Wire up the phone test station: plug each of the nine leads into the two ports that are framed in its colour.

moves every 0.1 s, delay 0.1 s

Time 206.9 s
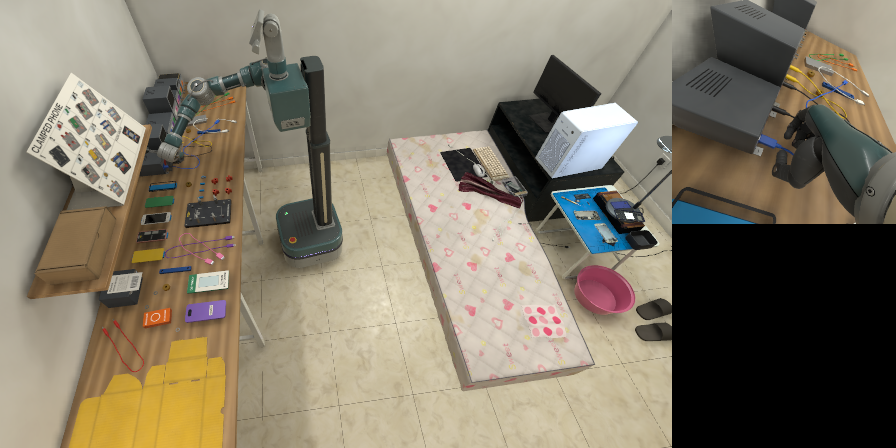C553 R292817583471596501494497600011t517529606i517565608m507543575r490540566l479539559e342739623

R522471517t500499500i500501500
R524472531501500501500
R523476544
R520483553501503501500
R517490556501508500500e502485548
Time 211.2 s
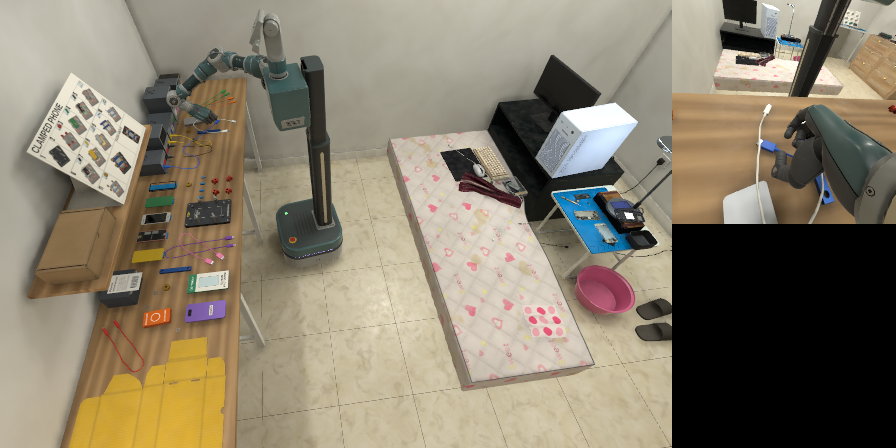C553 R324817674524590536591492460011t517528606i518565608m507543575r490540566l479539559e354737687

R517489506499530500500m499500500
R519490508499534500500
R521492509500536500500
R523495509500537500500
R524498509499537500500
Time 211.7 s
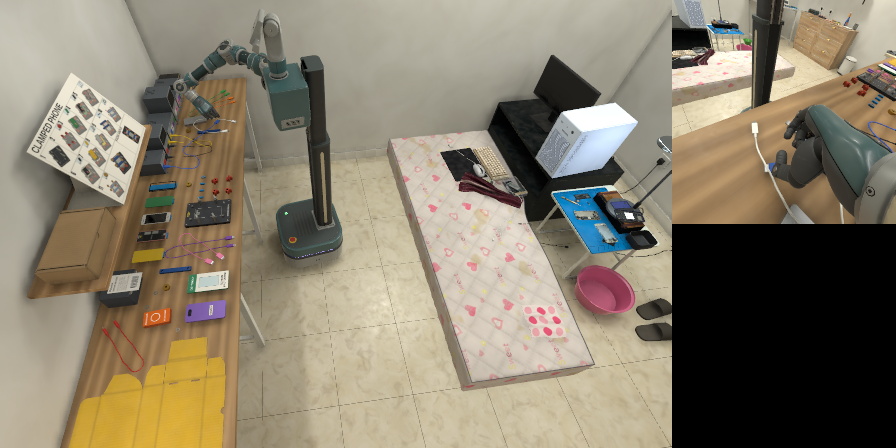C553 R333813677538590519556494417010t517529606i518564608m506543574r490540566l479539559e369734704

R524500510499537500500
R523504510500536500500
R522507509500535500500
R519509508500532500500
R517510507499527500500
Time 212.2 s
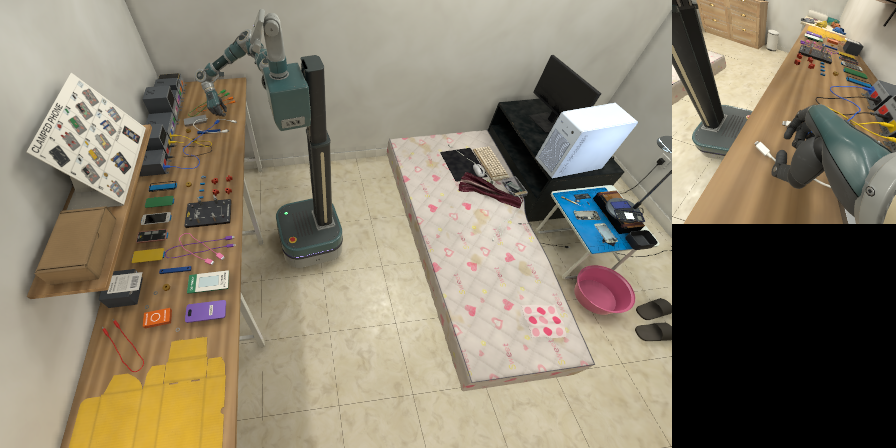C553 R345815680542591493495494400010t517529606i518564608m506543574r490540566l479539559e392731718

R514509505500519501500
R510507503500512501500
R506504501
R503501500500502500500
hold
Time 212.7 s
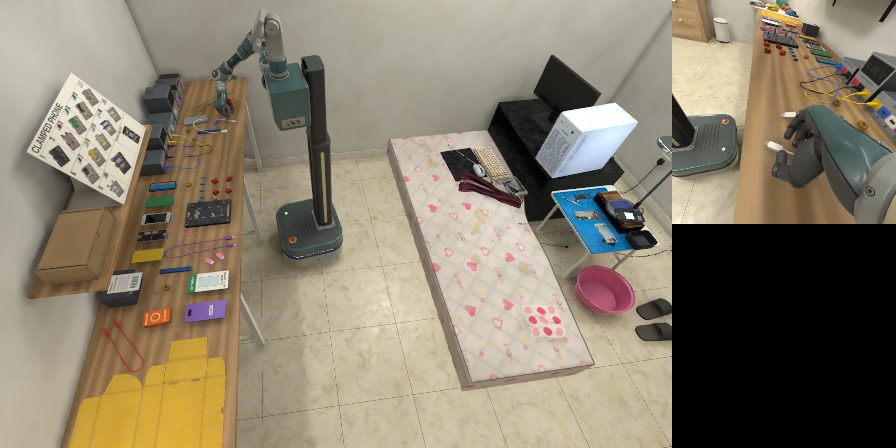C553 R350819682538591482471494405010t517529606i518564608m506543574r490540566l479539559e399729721

R501499499
hold
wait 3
R501504496
R501510493
R502517491
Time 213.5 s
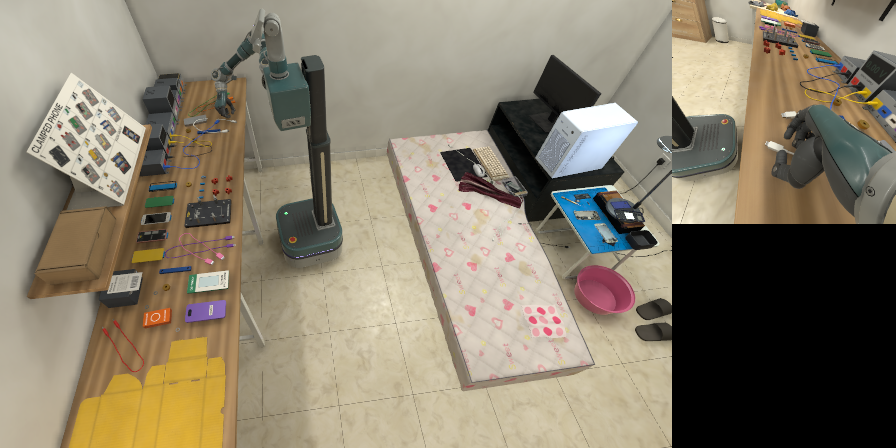C553 R350822680538591482470494405010t517529606i518564608m506543574r490540566l479539559e398730721

R502520492500500500500
R502518494
R502513498
R502508499
R502505500
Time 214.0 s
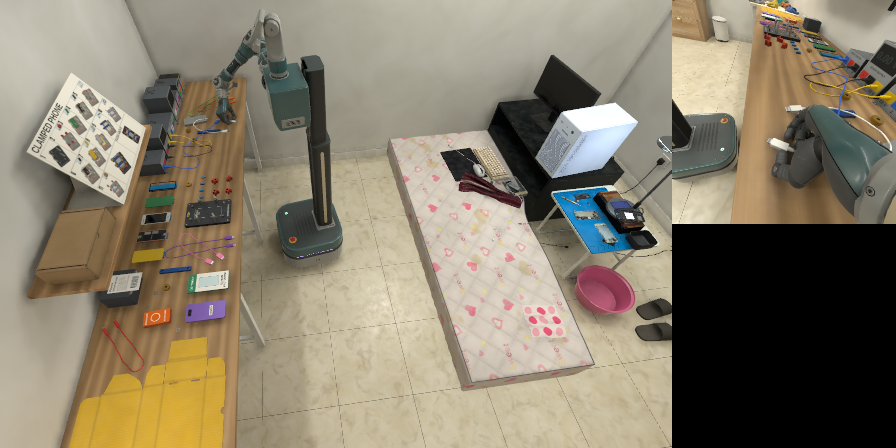C553 R350828679538591482470494405009t518530605i518564608m506543574r490540566l479539559e394732719

R502505499t499501501i500497500
Rt499503502i500495500
hold
Rt499503502i501495500
Ri501495500
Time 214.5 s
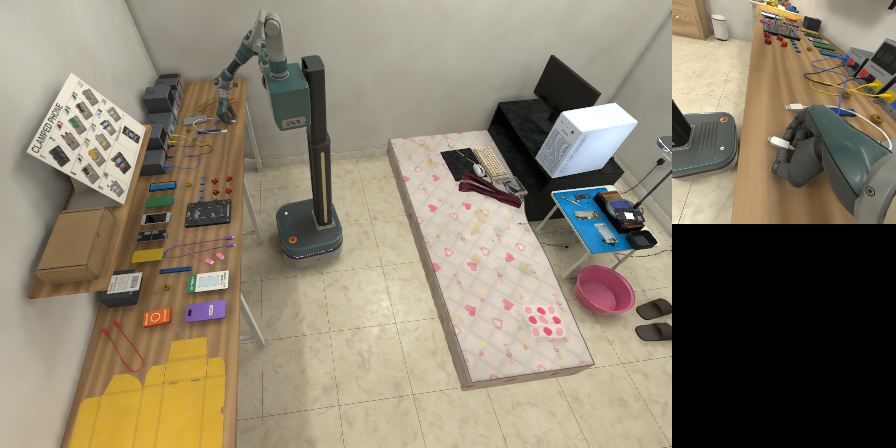C553 R350828679538591482470494405003t519533604i518559608m506543574r490540566l479539559e394732719

Ri501495500
Rt499500501i500498499
Rt499505498i501494496m501500497r500500498l500501498
Rt500510496i502490493r500500497l501500497
Rt500512495i502486492m500500497l501501497
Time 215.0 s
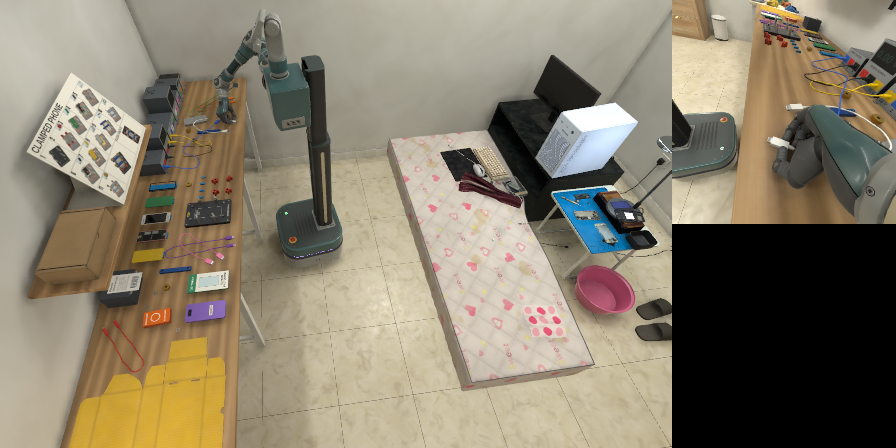C553 R350829679538591482470494405002t519534604i519559607m506543572r490540564l479539558e394732719

Rm500500497r500500497l501501497
Rm500500497r500500497
Ri498486492m500500497l500500498
Rt499512495m500500497r500500497l500500498
hold
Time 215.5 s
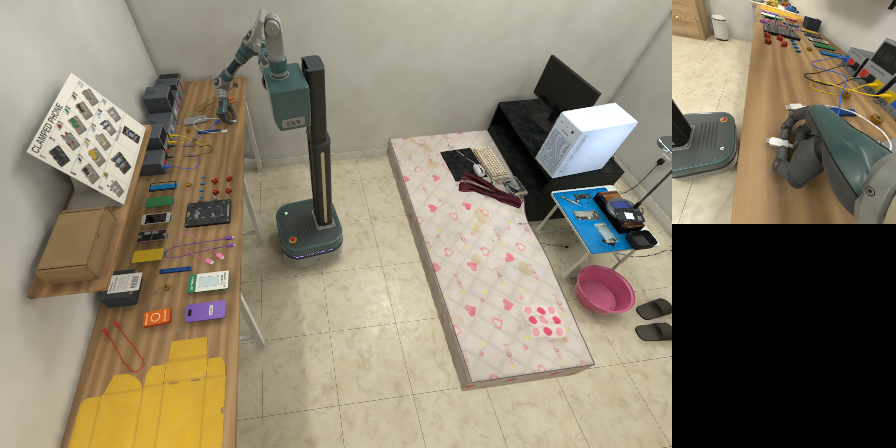C553 R350829679538591482470494405001t519535604i521558608m506543568r491540560l479540554e394732719

Rt500512495m500500497r499501497l500501498
hold
R501503498t501514494i501483490m500501498l500501498
R501501498t501516492i502481488m500501498r500501499
R501498499t501517492
R501491500t501518490m500501499r500501499
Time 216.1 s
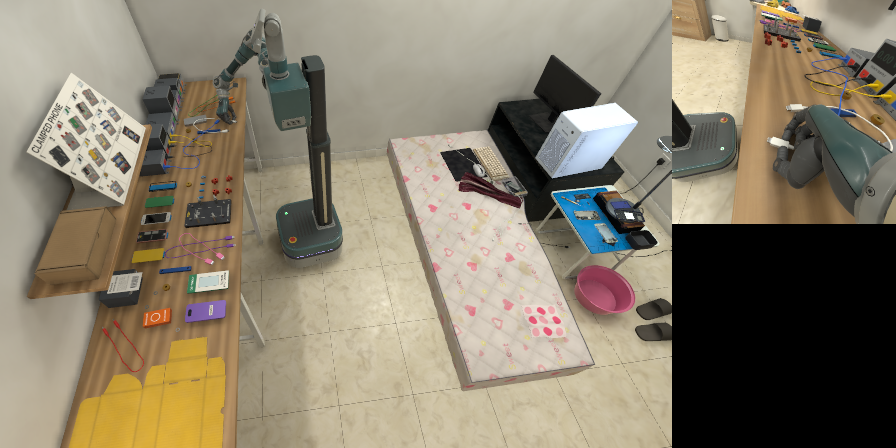C553 R350828678538591482470494405002t519535605i518558609m506544563r490541557l478541551e394732719

R500482500500498500500i504481487r500501499
R497475499499493500500t501515492i504485490m500501499
R493474499500488500500t500510495i502489493r500501499l500501499
R487476499500480500500t500508496i502490494
R484480498500473500500e467504486
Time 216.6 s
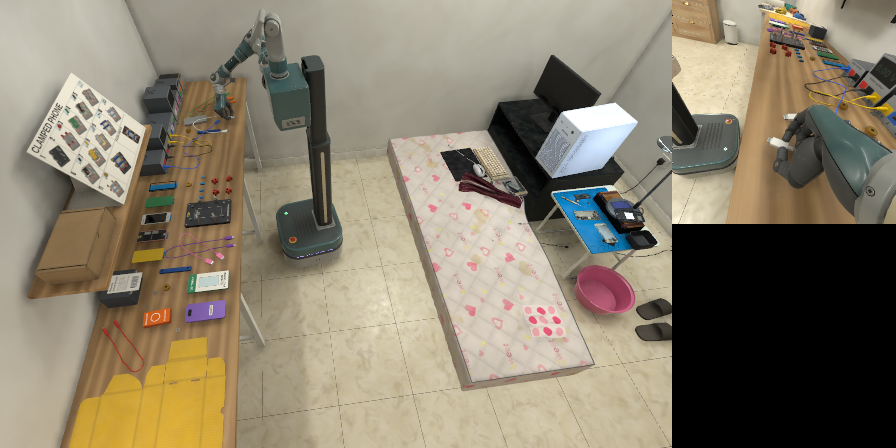C553 R348819679540591487482494402003t518534606i518558609m506545562r490542556l478542551e393731719

R481485498500467500500t500509495e458504479
R479487498500465501500t501512494i503488492e456503475
R480488498500464500500t501513493i503486491l500499501e457505472
R480488498501464500500t501515492i502484490e460501470
R480488498501464500500t502517491i500483489
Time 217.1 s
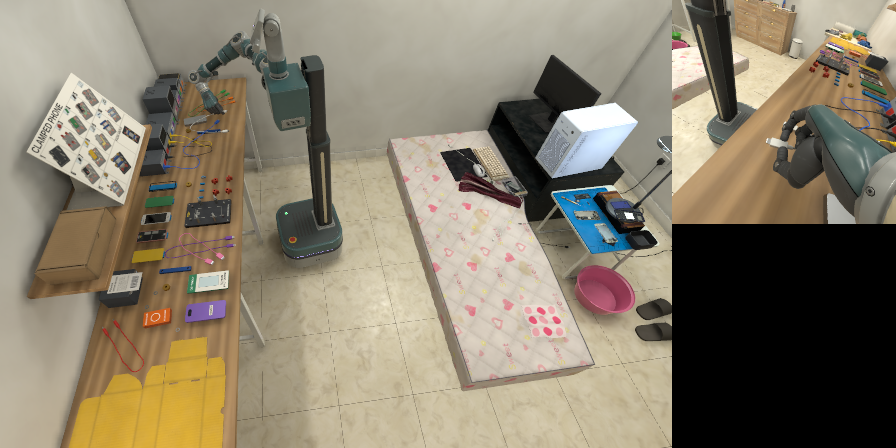C553 R337811680541591510539492408002t518534606i521557609m506545562r490543556l478542551e372732707

R480488498500464501500t503518489i503481487
R481488499500464500500
R481488500501464500500
R481489500501464501500
R481491500501463501500
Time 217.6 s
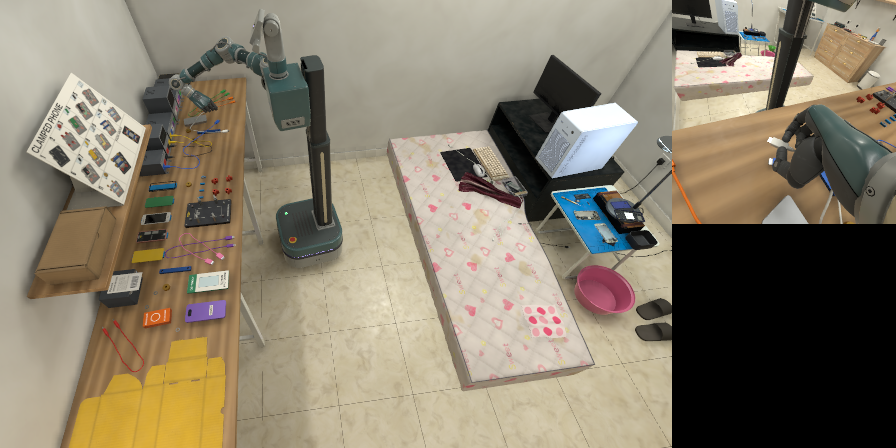C553 R325805681527591532586492450003t519534606i518557609m506545562r490543556l478542551e358731693

R481495501501463500500
R481499503501464500500t501517490i504483488
R481504505500464500500t500515491i503485490e490496486
R481508506500464501500t500517490i504483488e493495490
R481509506500464501500i503484489
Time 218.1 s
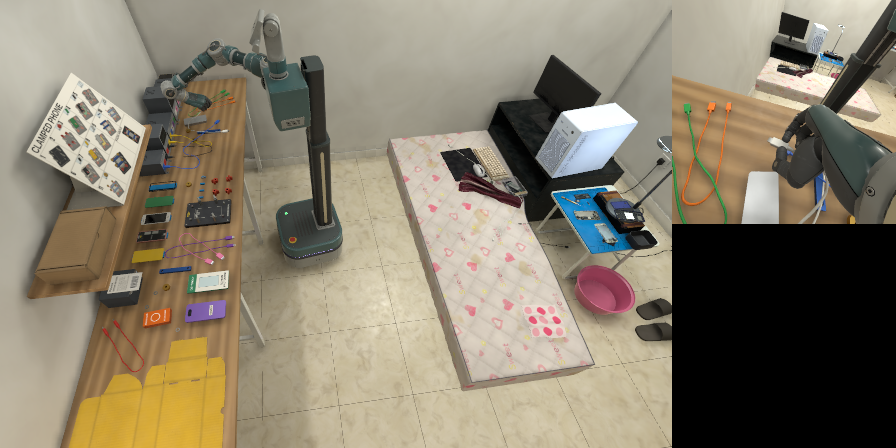C553 R314805684503591541599492511003t519534606i519557609m506545562r490543556l478542551e353729686

R481510506500464501500i503483488
R481510507500464501500i503484489
R482510508501464500500i503483488
R481509508501464500500t502519488i504481486
R481509507500464501500
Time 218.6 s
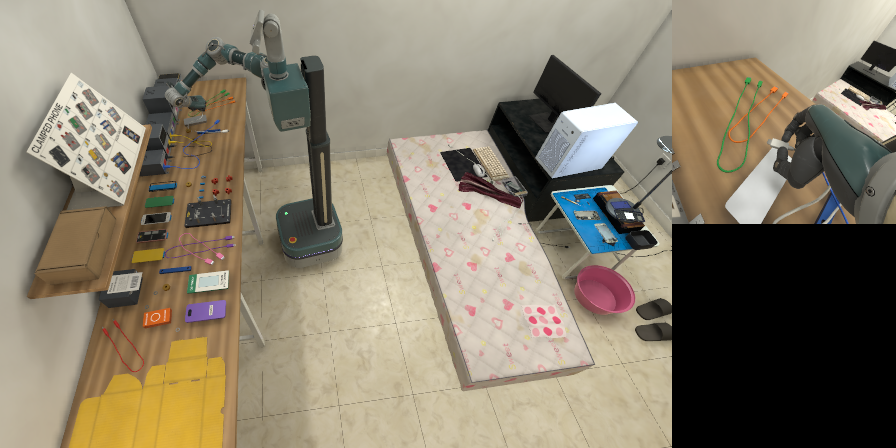C553 R301811688476591533568491573003t518534606i518558609m506545562r490543556l478542551e354727688

R481509508500464501500
R481510508500464501500
R479510508500465501500
R479510508500466501500
R480509508500471501500
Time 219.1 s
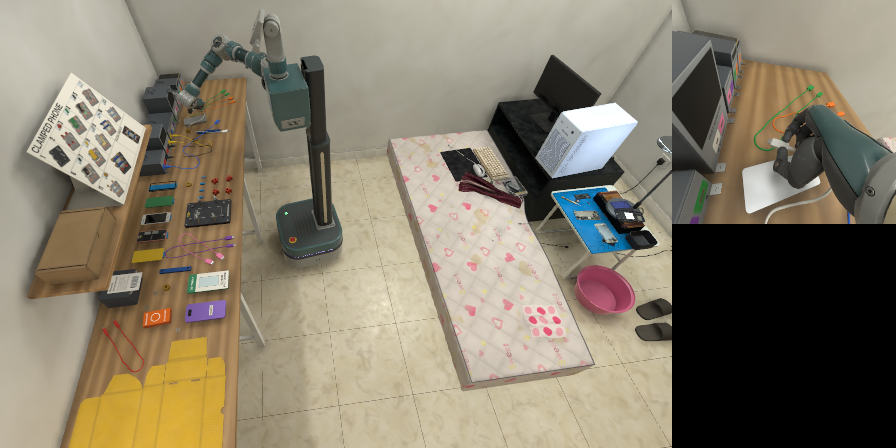C553 R289817691461591512513492599003t518534606i518558609m506545562r490543556l478542551e360727696

R482508508500477501500
R485506506500485501500
R489505504500491501500
R494502502500496501500t502517490i504483488e505513504
Rt501513493i503487492r499501499l500501499
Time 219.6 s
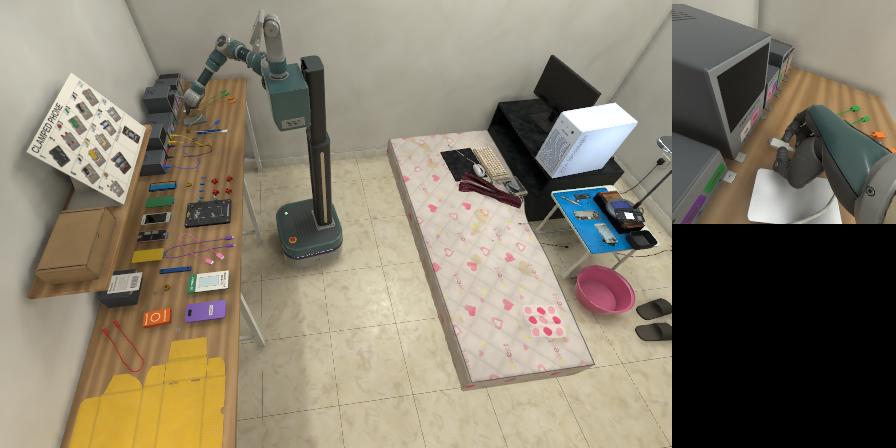C553 R282820694459591502487492599003t519534606i518557609m506545562r490543556l478542551e363729699

Rt500509495i502491494
Rr500501500
Rl501500500
hold
hold
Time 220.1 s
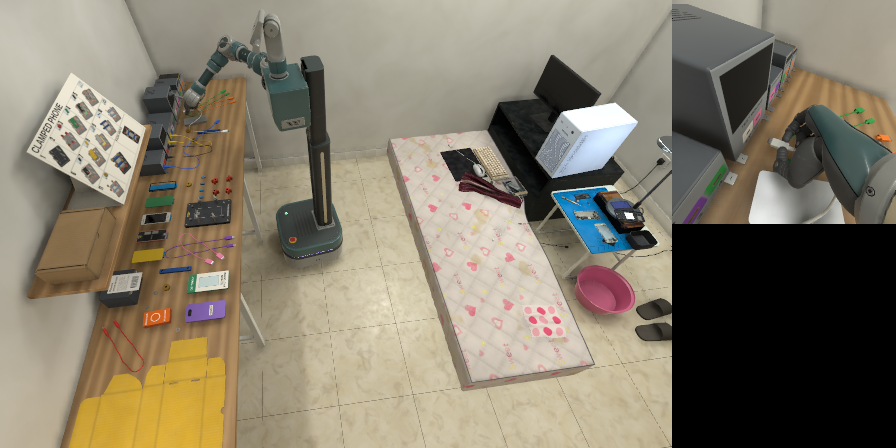C553 R282820694459591502487492599003t518534606i518558609m506545562r490544555l478542550e364730700

hold
hold
R498499499
R494500499499501501500
R489500498498501501500
R487500498497501502500
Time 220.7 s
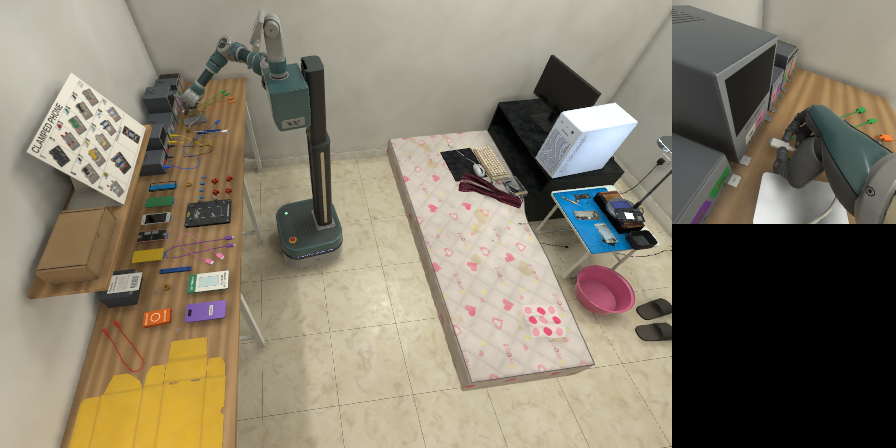C553 R278820694458591501488494599003t518534606i518558609m506545562r490544555l478542550e363731698

R488500498497501502500
R492500499
R496499499
hold
hold
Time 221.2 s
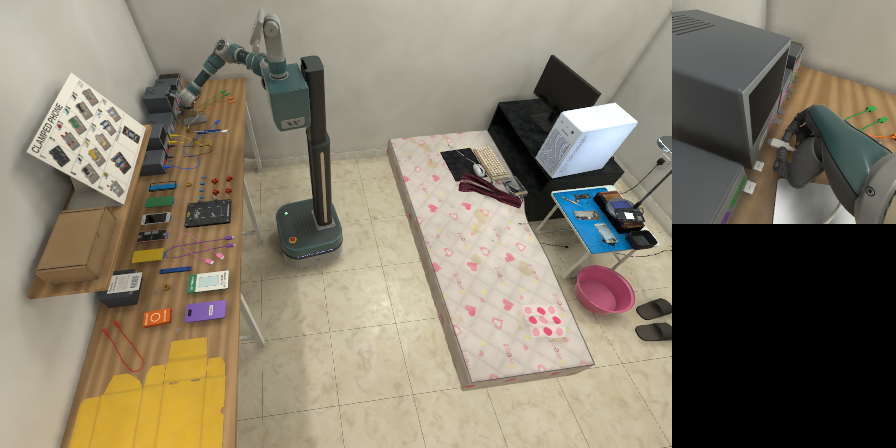C553 R275821693457590499489496599003t518534606i518558609m506545562r490544555l478542550e361732696

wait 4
R500498499499501500500
R498498498
R496498498499502500500
R496499498
R497498498500502500500
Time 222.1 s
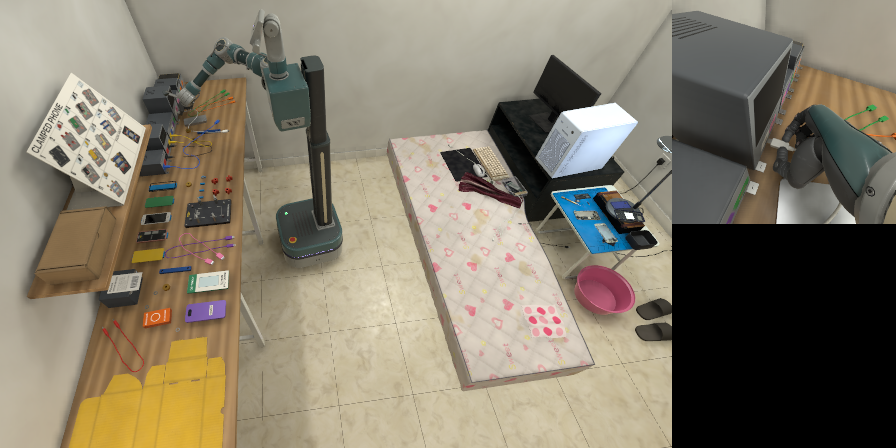C553 R273821693457590499491497600003t518534606i518558609m506545562r490544555l478542550e360732695

R498498498500503500500
Rt501510495i502489493
R499499498t502513494i503486492
Rt502515492i503484490
Rt502517491i504483489
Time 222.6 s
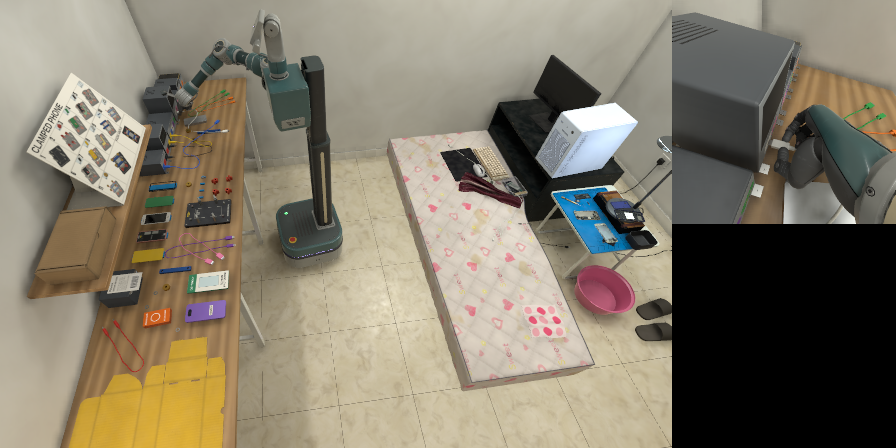C553 R273820693457590500494497600003t517534606i518558609m506545562r490544555l478542550e359732694

Rt503519489i505480487
hold
hold
hold
R498499498500501500500t504526482i506474479m500500501l500499501
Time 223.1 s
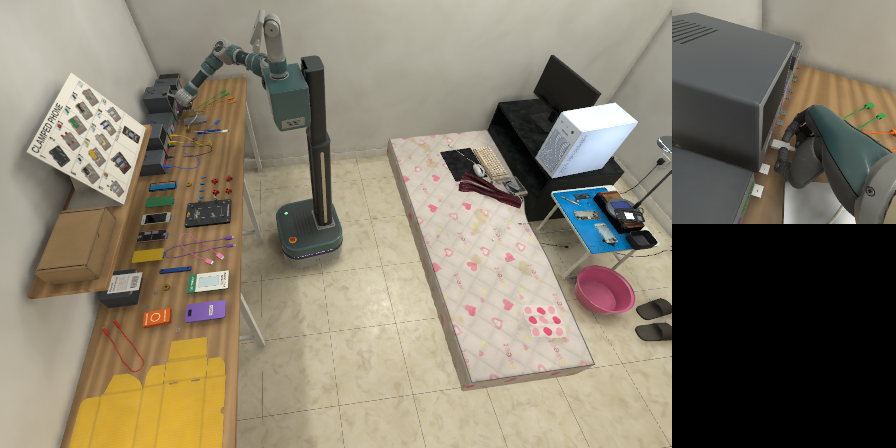C553 R273820693457590500494497600003t517534606i518558609m506545562r490544555l478542550e359732694

R496498497500502500500t505528480i507473477
R494498496500503500500
R492498496
R494499496500501500500
hold
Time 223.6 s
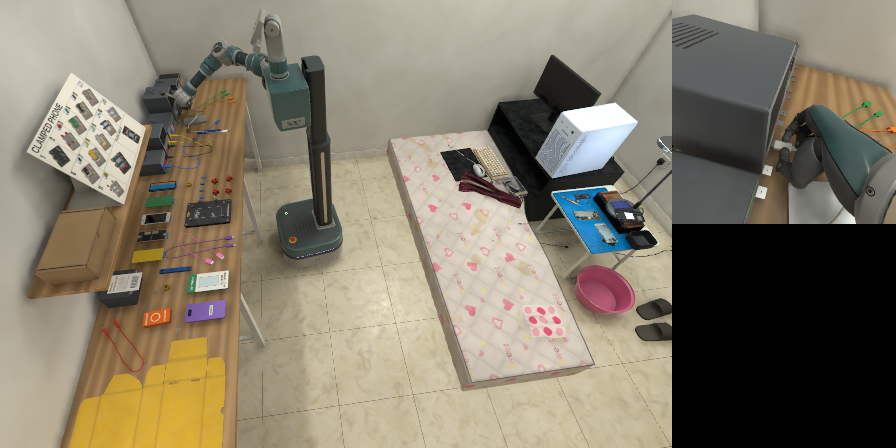C553 R271820693458591502498497600002t514535606i518558609m506545563r490544556l478541551e357733691

hold
hold
hold
hold
hold
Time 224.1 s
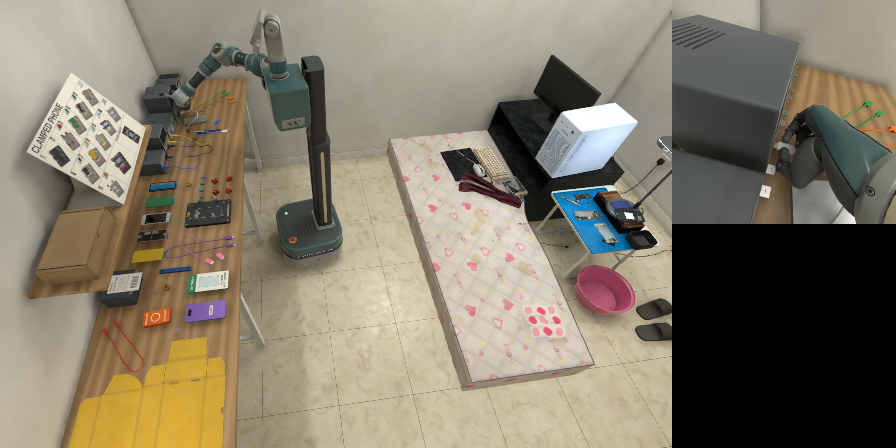C553 R271820692458591502498497600002t515535607i518558609m506545563r490544556l478541551e356733691

hold
R501499499t503516491i503484490
R502498499t501500500i500499500
Rt500499500i500501500
R502499499t499498500i499502500
R505500500501499499500t500497500i500503500
R509500501502497498500t500496500i499505500m500499503r500498502l501499502
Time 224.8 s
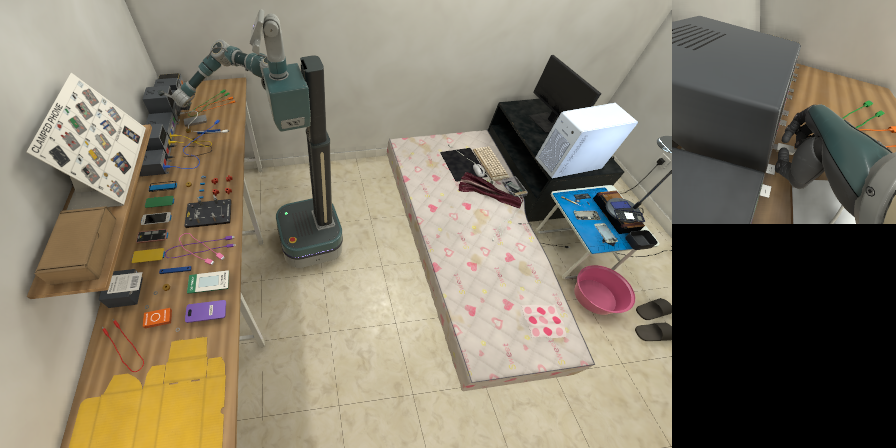C553 R271820692458591502498497600004t515534607i518559609m506545563r490544556l478541551e357733691

R511500502503495497500t502498500i500504499m500499506r500499504l501498503
R512501502503494496500r500498504l501498505
R512501502502495496500i500500499m500500506r500497504l500499503
R510500501502496497500m500499505r500498504l500500502
R506499501m500499504r500499504l500500502
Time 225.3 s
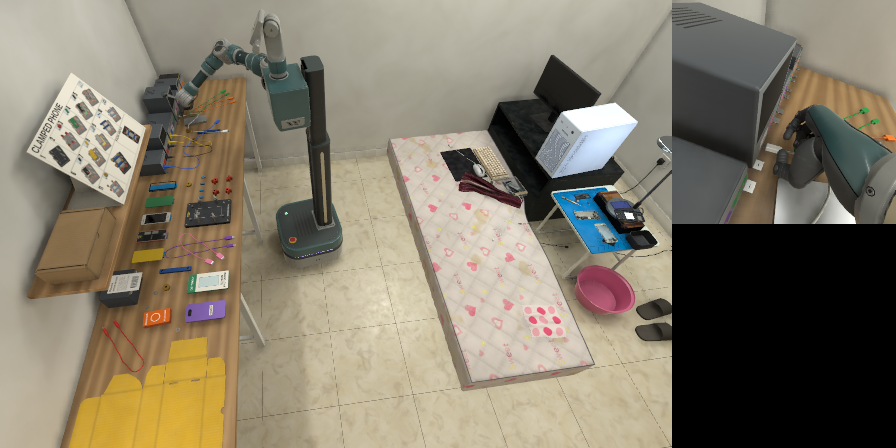C553 R276821693463593502489493599008t517531607i518563608m506544571r490540561l478539556e360732695

R503499500m500500502r500500502
R502499500500499500500m500500501r500500502
Rm500500501r500500502l501500502
hold
hold
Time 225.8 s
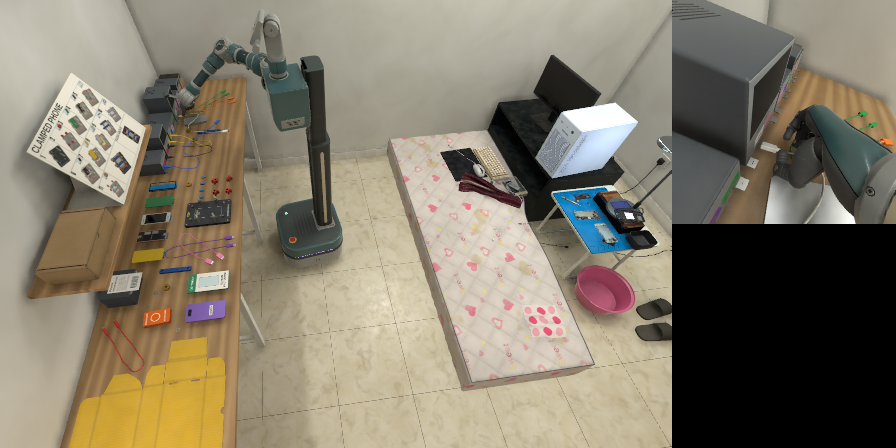C553 R277821694464593502487493599007t517531607i518563608m506543574r490540565l479539559e360731696

R500501496499500498500t501501499i500499499l500500501
R500502494498501495500
R500503493498501493500t501503498i501497498
R501502493498500494500t500501500i500499500
R501501495498500496500t500504499i500497499m500500499l500500499
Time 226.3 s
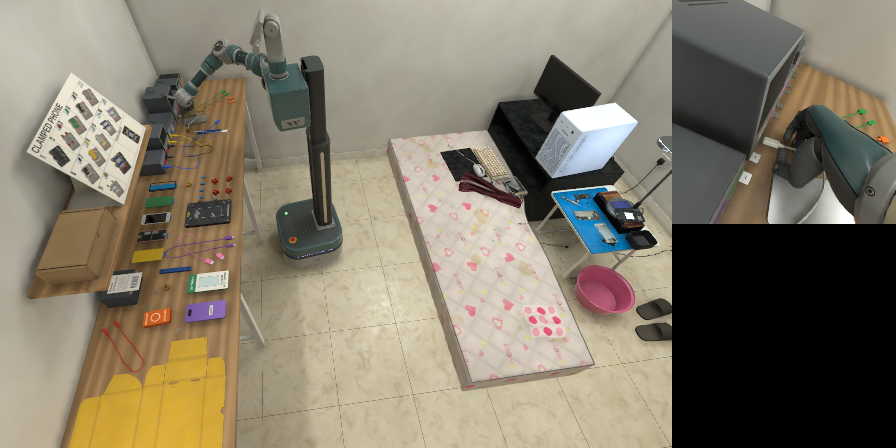C553 R277823691472596500488497599004t518533606i518561607m506543574r490540566l479539560e358732693

Rt501507497i501493497m500500497r500500497l501500497
R502499500500500500500t500500501i500500501m500500501r500500501l501500500
R501498500t500499502i500500502l500500501
Rt499500502i500498502l500500502
Rt499503501
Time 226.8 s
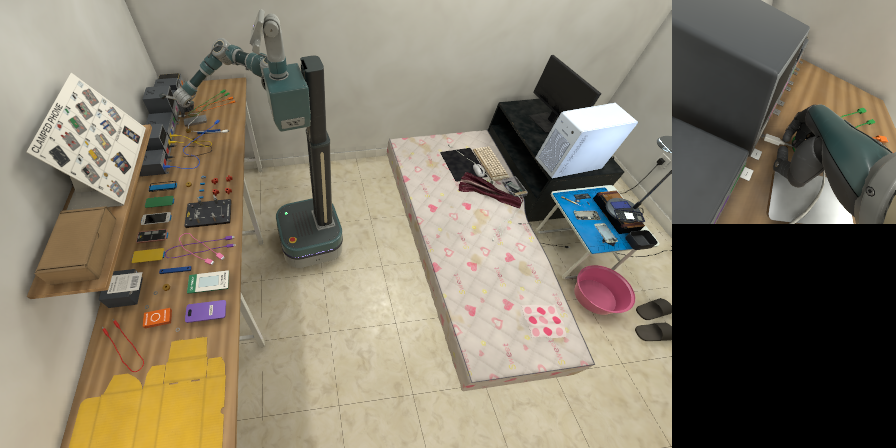C553 R277823691473596499488498599000t518535607i519558608m506543574r490540566l479539559e358732693

Rt499504500i500495500
Rt500504500i500495500
Rt500504500
Rt500504500
Rt500501499i500498499
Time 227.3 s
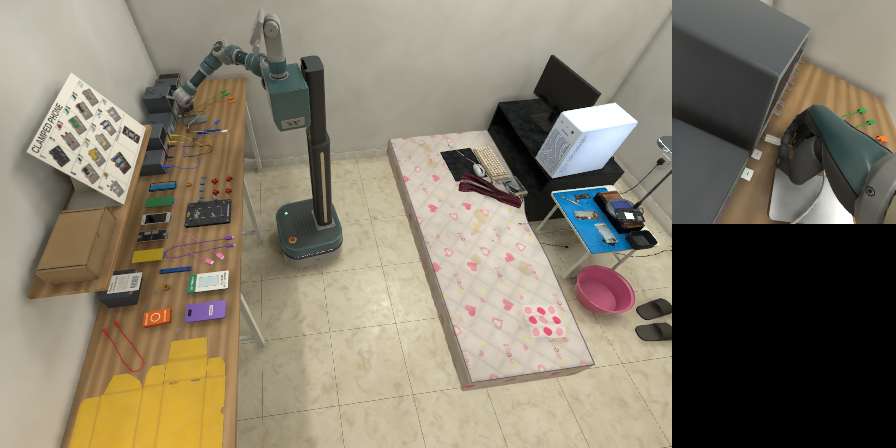C553 R277822691473596499488498599000t517540607i519553608m506543574r490540566l479539560e358732693

Rt501502498i501496498m500500497r500500498l500500498
Rr500500497l500500497
Rm500500497r500500497
Rm500500498r500500498
Rt500500499i500501499m500500499
Rt500495500i499507500m500500502r500500502l500500502
Rt500492500i498510500
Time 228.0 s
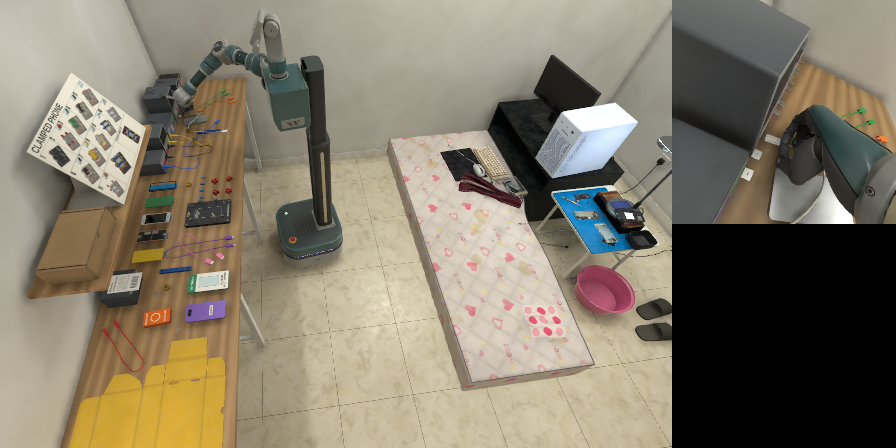C553 R277822691473596499488498599000t518540606i519552608m507543571r490540563l479539557e358732693

Ri499509501
Ri499505500m500500502r500501501l500500501
Rt500498500
hold
hold
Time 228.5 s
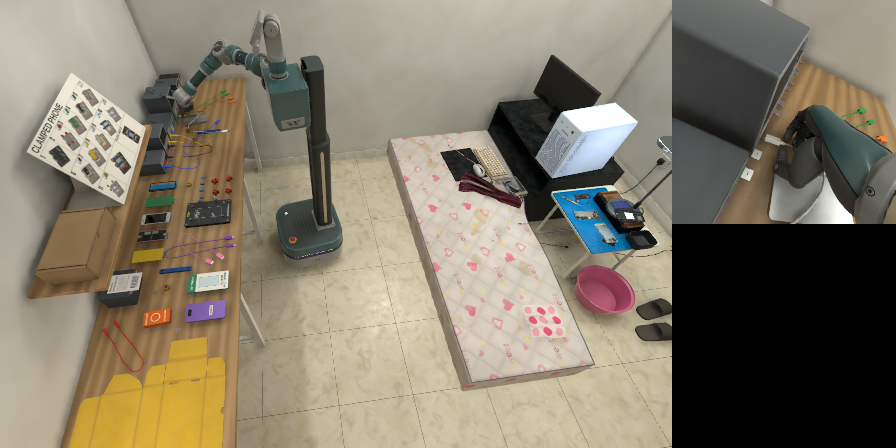C553 R277822691473596499488498599006t518532606i518562608m507543574r490541566l478539559e358732693

hold
R502498500
R502497502501500503500
R502496504502500505500
R502497505503500506500
R502496505503500506500
hold
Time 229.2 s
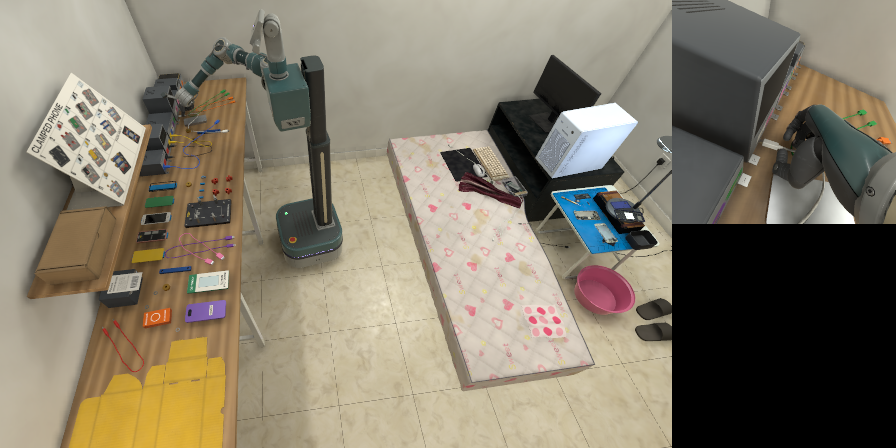C553 R277821693466594502488493599006t518532606i518562608m507543574r490541566l478539559e360732695

R502498501500500502500
hold
hold
hold
R501502497499500498500t500501500i500499500
R501505495498500495500i500499500
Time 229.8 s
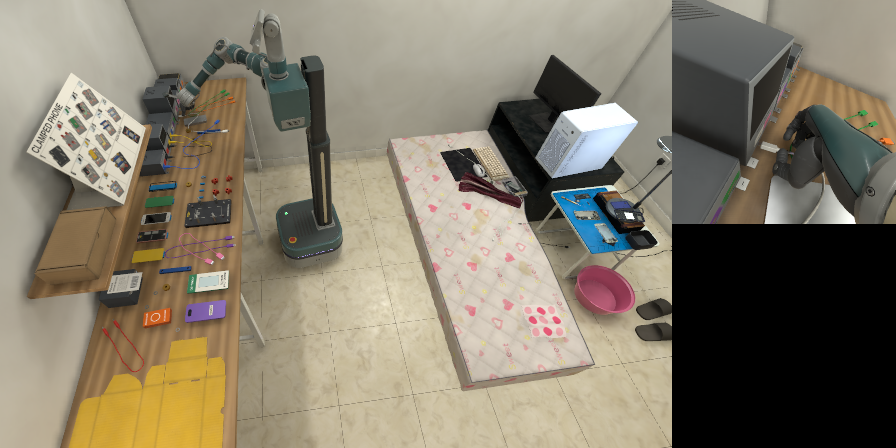C553 R277822693466594501488494599006t518532606i518562608m507543574r490541566l478539559e360732695

R500506494498500493500t500503499i500497499m500500499
R501505495498500494500t500499500i500499500m500501500e493499491
R501503497499500496500t500500501e495499493
Rt500500501
R502499499
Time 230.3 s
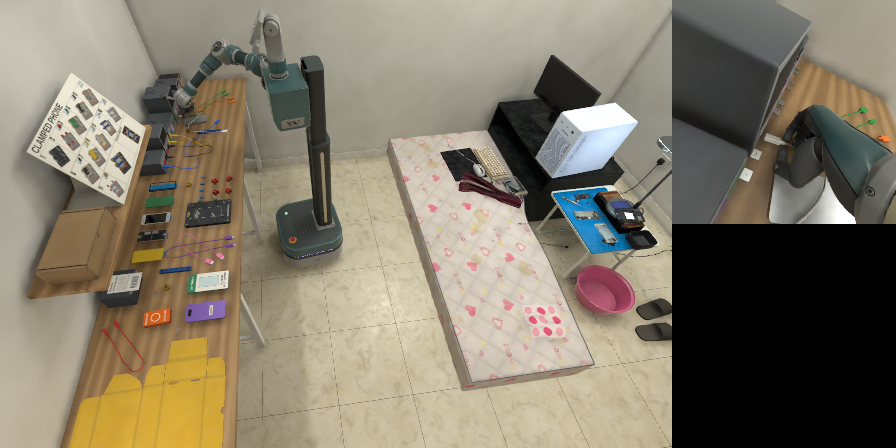C553 R277824691473596499488497599005t518533607i518561608m507544574r490541566l478539559e357732692

Rt500502499i500497500
Rt500505499i501495500
hold
R501499500t500503500i501495500
Ri500495500
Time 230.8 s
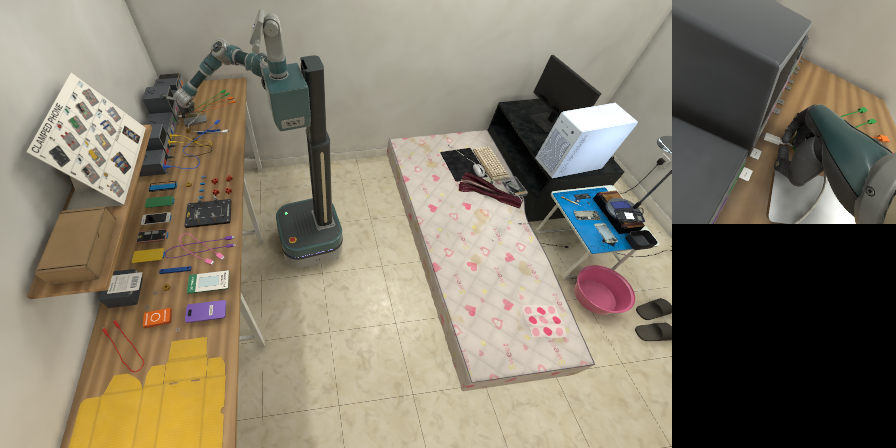C553 R277824691473596499488497599000t518537606i519556608m507544574r490541566l478539559e357732692

Rt500501500i500495500
Rt500502500
Rt500503500
Rt500504500
Rt500504500
Rt501502499i501497498m500500499r500500499l501500499
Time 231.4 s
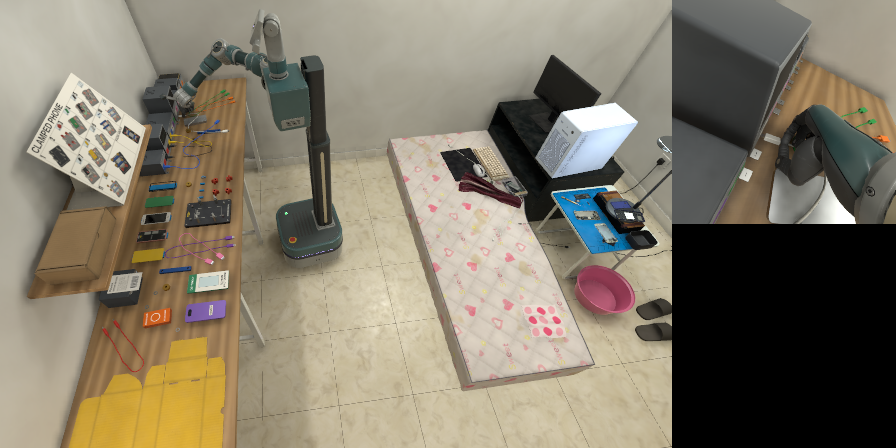C553 R277824691473596499488497599000t517540607i519552609m507544574r490541566l478539559e357732692

Rm500500497r500500497l501501498
Rl501500497
Rm500500497r500500497
Rt500502499m500500497l500500498
Rr499501498
Rm500500498l500501499
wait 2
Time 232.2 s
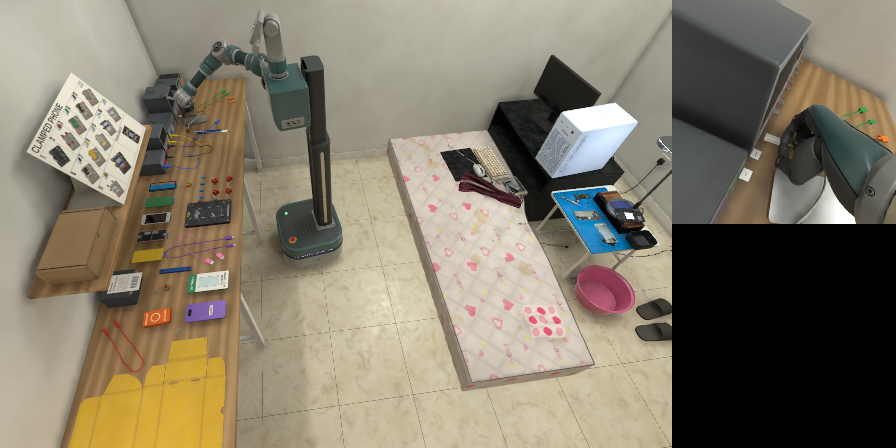C553 R277824691473596499488497599000t518540606i520551608m507544568r490541561l479540555e357732692

Rt500501499i500499499
Rt500497500i499504500m500500503r500500502l500500502
Rt500493500i499510500m500499505l500499504
Rt500492501i498510500
Rt500494500i499507500m499500502r500500502
Rm499500502r500500502
Rr500500502
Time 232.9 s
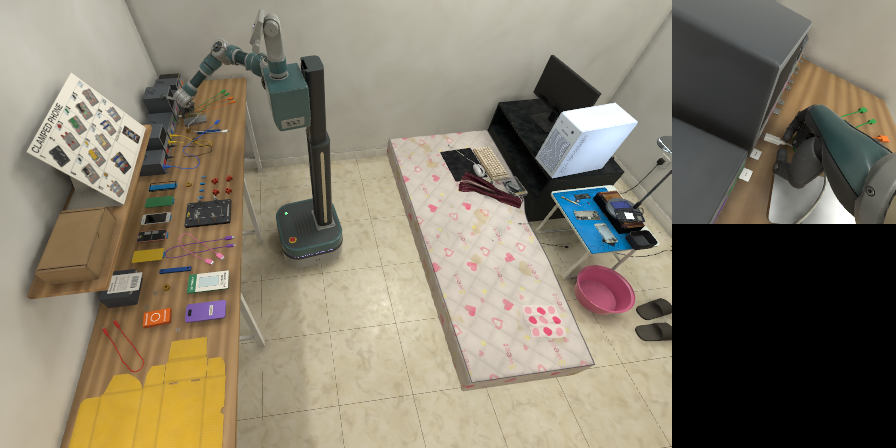C553 R277824691473596499488497599007t518532606i518562608m506543574r490541564l478539559e357732692

Rm500500501
Rr500499501
hold
R502497499500500501500t500499500i500501500
R502494500500500503500
R503491501501500505500t500498500i500502500
R503489501501500506500
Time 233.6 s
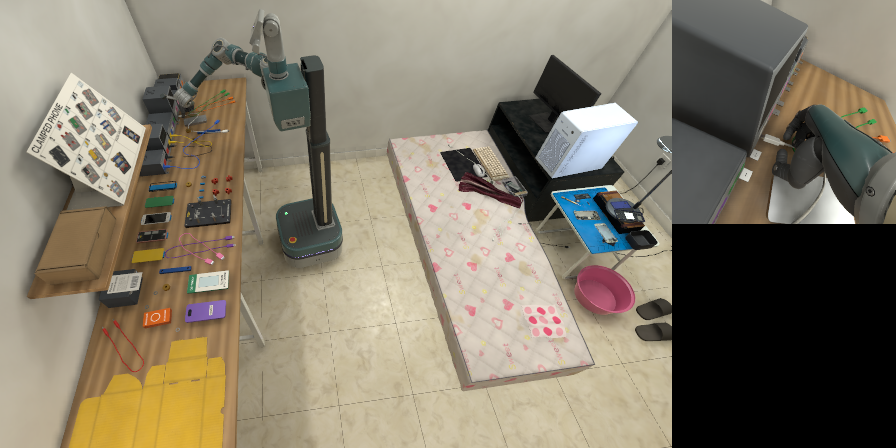C553 R277822692470595500488496599008t518530606i518563608m506543574r490540566l478539559e359731694

R503488500502500506500t500497500i500503500
R503488500502500506500
R503489500502499505500i499502500
R502490501501499505500
R502493501501500504500
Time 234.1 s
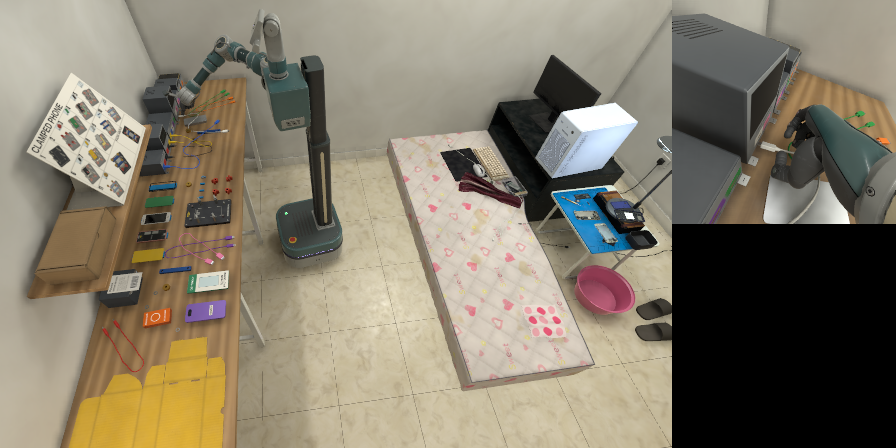C553 R278817692460592502487492599013t518528606i517566608m506543574r490540566l478539559e362729697

hold
hold
R501499499
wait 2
R501502499499500498500t500501500i501498499
R500506498498500495500t500505499i501495498m500500498r500500499l501500499
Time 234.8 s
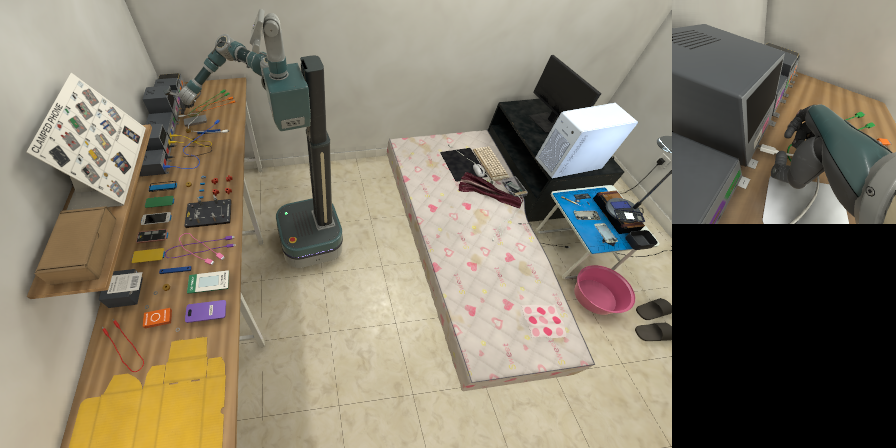C553 R278816692460592502488492599012t518528606i517566608m506543574r490540566l478539559e362729698

R499509497498500493500t500501500i500499500m500501500r500500501l501500500
R499510497499500492500t500505498i500495498m500500498r500500498l500500499
R500510498499500493500t500500501i500499501m500500501r500500501l500500501
R500509497498500494500t499500500i500498500
R501508498t500505498i501495498m500500499r500500499l500500499
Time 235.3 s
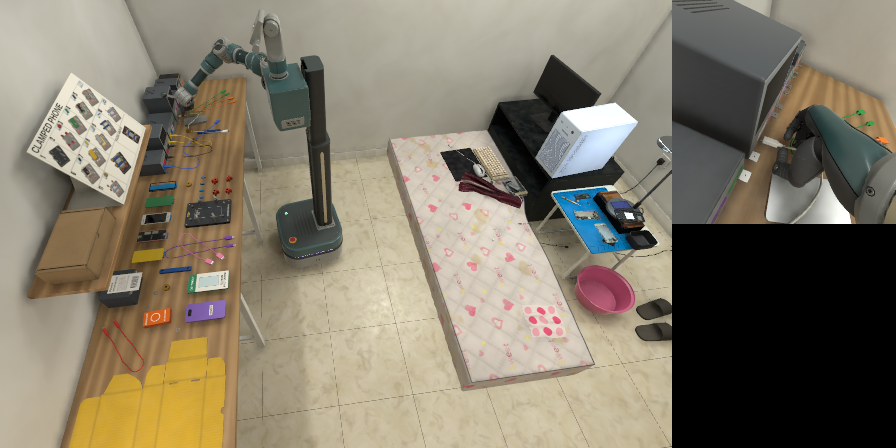C553 R277822691471596499487497599007t518531606i518562607m506543574r490540566l479539559e359731694

R501507499t500501500i500499500m500500501r500500501l501500500
Rt501506498i501495498m500500499r500500499l500500499
Rt500499502i499502502m500500502r500500501l500500501
Rt500503499i500497499m500501500r500500499l501500500
Rt500499502i500500502m500500501r500500501l501500501
Rt500503501i500496501
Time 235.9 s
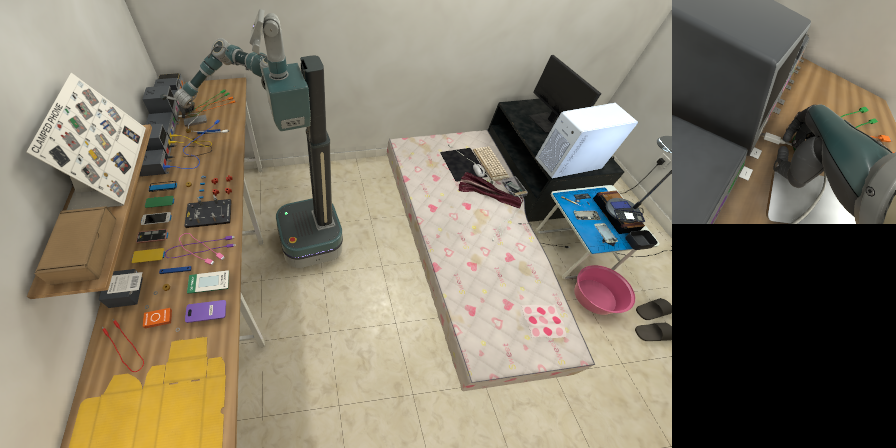C553 R277824691472596499487498599000t518536605i518559607m506543574r490540565l479539559e358732693

Rt500503501m500500501
Ri501495500
Rt500502500i501495500
Rt500502500i501495500
Rt500503500i500497500
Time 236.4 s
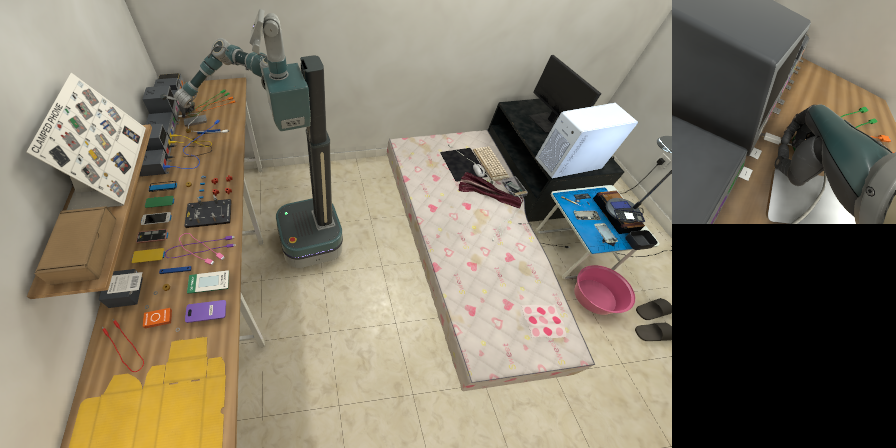C553 R277824691472596499487498599000t518539606i519553608m506543574r490540566l479539560e358732693

Rt500504500
Rt500501499i500498499
Rt500502498i500496498m500500497r500500497l500500498
Rl500500497
Rm500500497r500500497
Rm500500497r500500497l500501498
Rm500500497r500501498l500501498
